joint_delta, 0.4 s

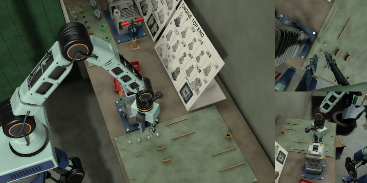R joints -2 39 -5 114 7 27 -51, 472 -14 70, 0 0 -100, 69 -73 0, 30. Torso joints 400. Base. Camera 258 -830 1469, 14 58 -80, 95 -31 -7

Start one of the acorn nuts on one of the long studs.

R502528501499509469471501 T501
